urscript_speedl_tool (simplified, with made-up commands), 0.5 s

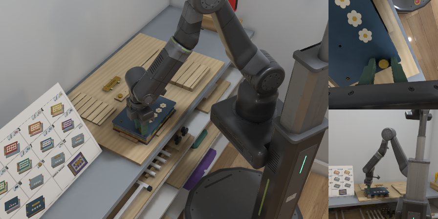R -89 1091 1033, 0 100 0, 57 0 -82, 30. Base. Camera 1961, 0 69 72, 100 1 0

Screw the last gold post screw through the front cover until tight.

speedl(in_tool([0.003, -0.014, -0.050, 0.00, 0.00, -0.38]), a=5)
rq_move(186)
set_base([0.000, 0.000, 0.000])
